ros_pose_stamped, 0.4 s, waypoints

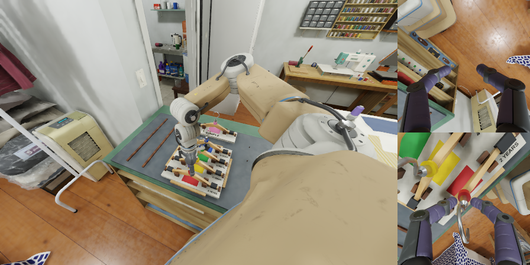R 318 -282 118, 0 0 -100, -85 53 0, 21, tips 0 -19 146, 0 19 147. L 375 249 228, -1 0 -100, 39 92 0, 41, tips 0 29 146, 0 -29 146. Base. Head -48 43. Camera 72 -62 650, 49 -55 -68, -75 -67 0
right_pose: {position: {x: 0.3177, y: -0.2818, z: 0.1181}, orientation: {x: -0.485, y: 0.875, z: 0.000, w: 0.001}}
right_gripper: {position: 0.0207}
right_thumb: {thumb_x: 0.0000, thumb_y: -0.0187, thumb_z: 0.1459}
right_index: {index_x: 0.0000, index_y: 0.0186, index_z: 0.1468}
left_pose: {position: {x: 0.3745, y: 0.2494, z: 0.2276}, orientation: {x: -0.202, y: -0.979, z: -0.001, w: 0.003}}
left_gripper: {position: 0.0413}
left_thumb: {thumb_x: 0.0000, thumb_y: 0.0290, thumb_z: 0.1458}
left_index: {index_x: 0.0000, index_y: -0.0288, index_z: 0.1463}
base: {forward: 0.0000, left: 0.0000, turn_left: 0.000}
head: {pan: -0.842, tilt: 0.749}

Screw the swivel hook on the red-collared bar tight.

right_pose: {position: {x: 0.3175, y: -0.2819, z: 0.1183}, orientation: {x: -0.820, y: 0.572, z: 0.001, w: 0.000}}
right_gripper: {position: 0.0211}
right_index: {index_x: 0.0000, index_y: 0.0185, index_z: 0.1470}
left_pose: {position: {x: 0.3746, y: 0.2492, z: 0.2276}, orientation: {x: -0.202, y: -0.979, z: -0.001, w: 0.003}}
left_index: {index_x: 0.0000, index_y: -0.0294, index_z: 0.1462}
